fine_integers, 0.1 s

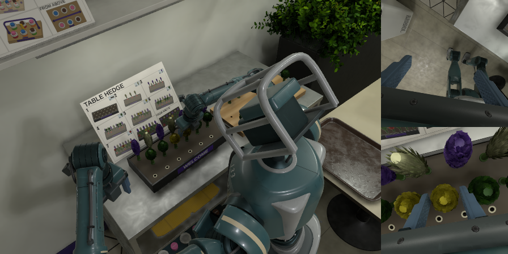R 469 -206 963, 33 -11 -94, -30 -96 0, 52. L 361 297 1183, 1 0 -100, 0 -100 0, 110. Base. Camera -81 519 1897, 41 -57 -71, -84 -53 -6
46944,-20566,96257,30052,-4538,5313,5238,36105,29735,118331,-31406,17,-134,11000,0,0,0

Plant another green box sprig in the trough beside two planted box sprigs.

46515,-21078,98472,30046,-4544,5307,5238,36078,29724,118310,-31409,15,-136,11000,-5,-10,-1
